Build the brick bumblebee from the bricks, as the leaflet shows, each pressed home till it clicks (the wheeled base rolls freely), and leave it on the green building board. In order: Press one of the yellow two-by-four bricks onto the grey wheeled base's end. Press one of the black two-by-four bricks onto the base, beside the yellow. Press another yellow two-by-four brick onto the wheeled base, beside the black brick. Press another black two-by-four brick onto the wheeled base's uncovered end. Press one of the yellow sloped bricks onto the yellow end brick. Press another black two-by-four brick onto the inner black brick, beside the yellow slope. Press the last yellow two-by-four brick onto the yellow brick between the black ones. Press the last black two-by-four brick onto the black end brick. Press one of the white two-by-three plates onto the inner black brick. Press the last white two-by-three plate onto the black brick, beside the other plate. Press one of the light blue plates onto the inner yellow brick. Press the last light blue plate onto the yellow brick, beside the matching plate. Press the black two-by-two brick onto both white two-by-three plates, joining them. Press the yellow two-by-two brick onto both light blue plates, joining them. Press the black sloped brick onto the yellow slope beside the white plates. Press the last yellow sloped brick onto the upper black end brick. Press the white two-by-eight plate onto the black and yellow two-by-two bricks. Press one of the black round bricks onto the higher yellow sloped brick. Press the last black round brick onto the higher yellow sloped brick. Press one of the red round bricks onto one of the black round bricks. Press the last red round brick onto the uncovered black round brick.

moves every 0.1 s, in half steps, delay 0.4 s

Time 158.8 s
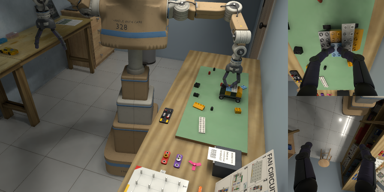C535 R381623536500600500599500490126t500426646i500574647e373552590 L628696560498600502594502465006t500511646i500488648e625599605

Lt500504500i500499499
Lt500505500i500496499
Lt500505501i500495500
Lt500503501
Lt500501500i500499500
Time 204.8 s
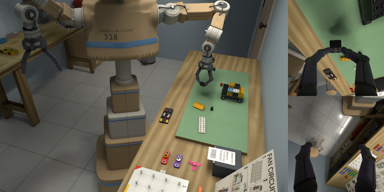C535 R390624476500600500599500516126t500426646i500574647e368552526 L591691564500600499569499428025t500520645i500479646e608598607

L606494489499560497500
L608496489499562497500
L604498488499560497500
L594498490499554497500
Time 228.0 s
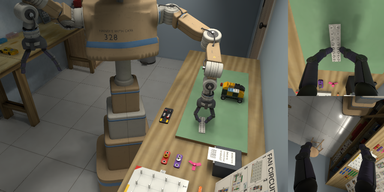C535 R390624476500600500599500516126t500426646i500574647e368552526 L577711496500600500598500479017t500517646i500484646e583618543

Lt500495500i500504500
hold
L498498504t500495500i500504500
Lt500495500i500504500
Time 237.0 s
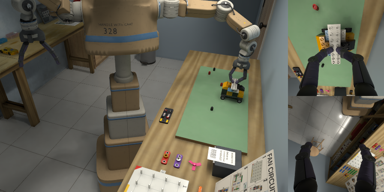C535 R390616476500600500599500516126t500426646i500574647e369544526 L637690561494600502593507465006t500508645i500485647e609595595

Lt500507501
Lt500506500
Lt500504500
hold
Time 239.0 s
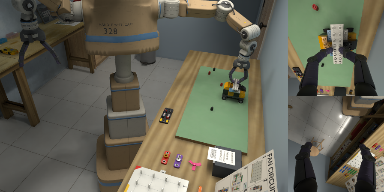C535 R390616476500600500599500516126t500426646i500574647e368544526 L637689561494600502593506465014t500515646i500485646e609594596

L409494428499458497500
L401500422499454497500
L403508423499452497500i500499500
L409530428499454497500e492504420
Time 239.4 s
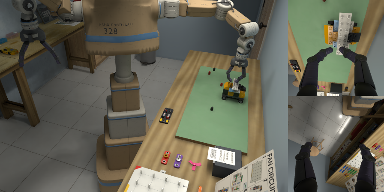C535 R390615476500600500599500516126t500426646i500574647e368544526 L629684555495600501597505478019t500519646i500483646e609593597

L418552434499456497500
L443568457501462498500
L464578477500472500500
L484562491498486499500
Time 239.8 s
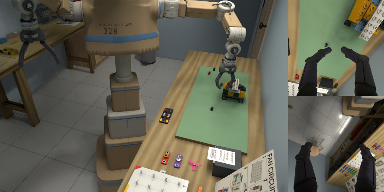C535 R390616476500600500599500516126t500426646i500574647e368544526 L609686537498600500599502512025t500521646i500480646e608594588

L496540500
L501518503
hold
L499498502
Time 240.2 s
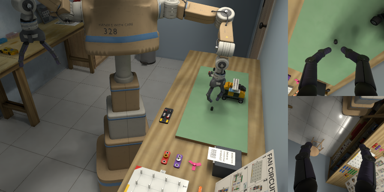C535 R390616476500600500599500516126t500426646i500574647e368544526 L598702529500600501593500536025t500521646i500480646e605599573

hold
hold
hold
hold
L498504504
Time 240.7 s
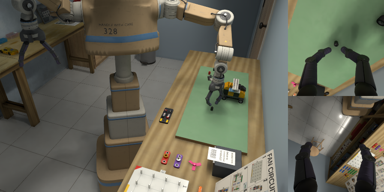C535 R390616476500600500599500516126t500426646i500574647e368544526 L598706529500600500593500536025t500521646i500480646e603602571

L499514506
L499524506
L498526504
L498522504
L497514503
L498506504
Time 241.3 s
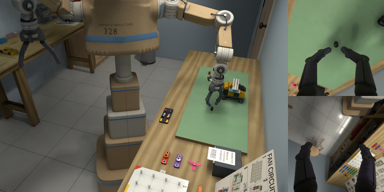C535 R390616476500600500599500516126t500426646i500574647e368544526 L598708529500600500593500536025t500521646i500480646e603602571

hold
hold
Lt500495500i500505500
hold
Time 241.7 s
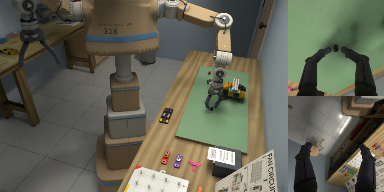C535 R390616476500600500599500516126t500426646i500574647e368544526 L598713529500600500593500536025t500521646i500480646e602605569

Lt500495500i500505500
Lt500495500i500505500
Lt500495500i500505500
Lt500499500i500501500
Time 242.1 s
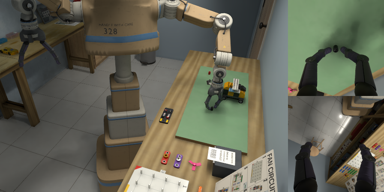C535 R390616476500600500599500516126t500426646i500574647e368544526 L598713529500600500593500536021t500519646i500482647e602606569

Lt500495498i500508497
Lt500490495i500515493
Lt500487494i500520491
Li500519491
Lt500487495
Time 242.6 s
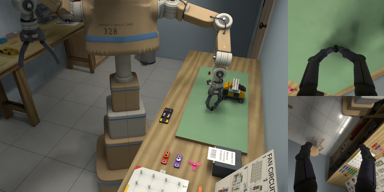C535 R390616476500600500599500516126t500426646i500574647e368544526 L598713529500600500593500536013t500515647i500485647e602605569

hold
hold
L497484501
L499468502500498500500
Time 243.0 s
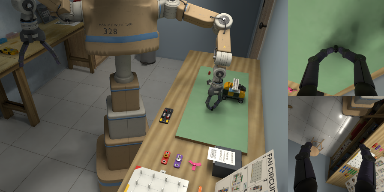C535 R390616476500600500599500516126t500426646i500574647e368544526 L598713529500600500593500536010t500513646i500487646e602606569

L502446505500496500500
L505424509500490500500
L516406518500472500500
L528398530500456500500
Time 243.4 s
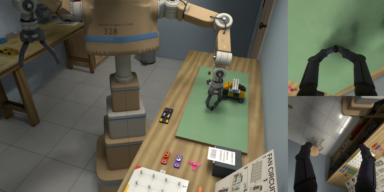C535 R390616476500600500599500516126t500426646i500574647e368544526 L598712529500600500593500536010t500513646i500487646e602605570

L545418551502448501500
L562440567502446501500
L573466577499446502500
L577486581500446500500
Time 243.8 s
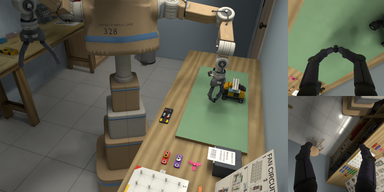C535 R390616476500600500599500516126t500426646i500574647e368544526 L600697531500600499588500547010t500513646i500487646e606598577

L569496575500452500500
L557498563500460500500
L538502541501474498500
L517506521501488498500
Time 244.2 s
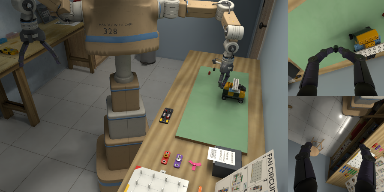C535 R390616476500600500599500516126t500426646i500574647e368544526 L613684544500600499563501577010t500513646i500487646e609594594

L505504509501494498500
L500500504
hold
L497498501
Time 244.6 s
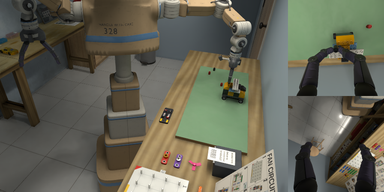C535 R390615476500600500599500516126t500426646i500574647e368544526 L626684557500600498538502592010t500513646i500487646e608593604

L497498501
hold
hold
L497496503502500501500
L494498504
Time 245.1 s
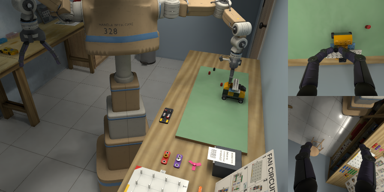C535 R390616476500600500599500516126t500426646i500574647e368544526 L627685558500600499536501593010t500513646i500487646e608593604

L494502504502502501500
L496506505
L497508503
L497510501
L497510501
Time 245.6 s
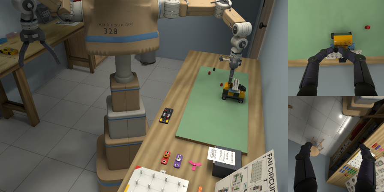C535 R390616476500600500599500516126t500426646i500574647e368544526 L626685558500600500536500593010t500513646i500487646e608593604

L497506501
L497502503
hold
hold
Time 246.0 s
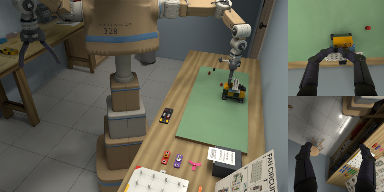C535 R390616476500600500599500516126t500426646i500574647e368544526 L626688559500600500536500593010t500513646i500487646e608594603

hold
hold
hold
hold
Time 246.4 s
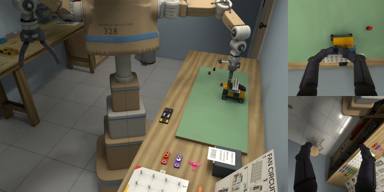C535 R390616476500600500599500516126t500426646i500574647e368544526 L626689559500600500536500593010t500513646i500487646e608594603

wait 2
L499498502
L499500502
L499500502502500501500
L497500503
L497502503
L497504501
L497504501
L497504503
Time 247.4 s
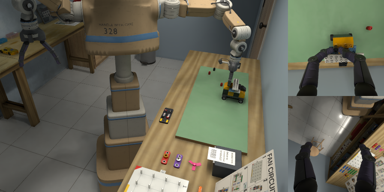C535 R390616476500600500599500516126t500426646i500574647e368544526 L626690559499600501536499593010t500513646i500487646e608594602

L497504501
L499502502
hold
hold
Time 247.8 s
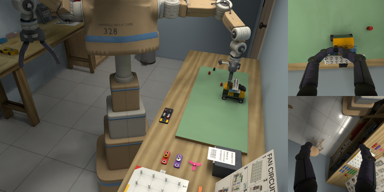C535 R390616476500600500599500516126t500426646i500574647e368544526 L626691559499600501536499593010t500513646i500487646e609594601

hold
hold
L497498503t500490496i500514495
Lt500497499i500505499
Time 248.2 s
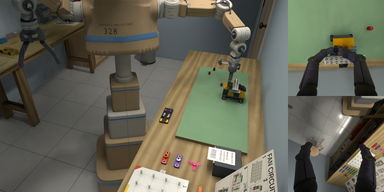C535 R390616476500600500599500516126t500426646i500574647e369544526 L626691559499600501536499593010t500513646i500487646e609594601

L499498502t500501500i500499500
Lt500503500i500497500
Lt500505500i500496500
Lt500506500i500495500
hold
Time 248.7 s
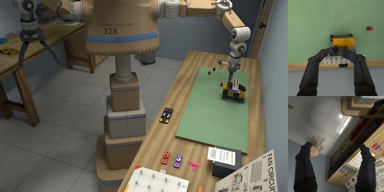C535 R390616476500600500599500516126t500426646i500574647e369544526 L626691559499600501536499593011t500514646i500486646e609594601

Lt500502500i500498500
hold
hold
L497484501
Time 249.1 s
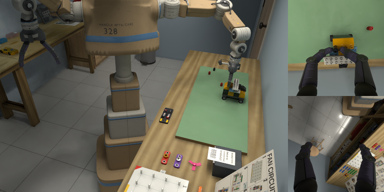C535 R390616476500600500599500516126t500426646i500574647e368544526 L626692559499600501536499593022t500520646i500481646e609594601

L497470503i500499500
L497458516
L499452532
L500468568500502500500
L501488599
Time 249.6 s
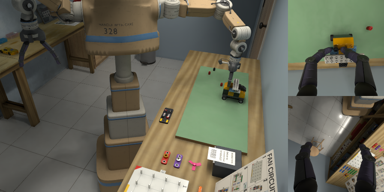C535 R390616476500600500599500516126t500426646i500574647e368544526 L626690559499600501536499593024t500521646i500480646e609594602

L502496613500504500500
L502496617500504500500
L501496615500504500500
L501496615500504500500
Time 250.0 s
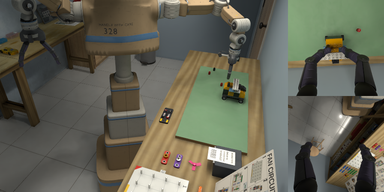C535 R390616476500600500599500516126t500426646i500574647e368544526 L626682569500600501537499593025t500521646i500479647e607592612

L502496613500504500500
L502498613500504500500
L502500617500504500500
L501504615500504500500e464494541
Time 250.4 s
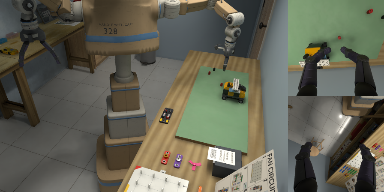C535 R390615476500600500599500516126t500426646i500574647e369544526 L627682595500600500540500592025t500521646i500479647e600589631

L500512612500504500500
L501524610500504500500
L502542602501504498500
L502558589501504498500
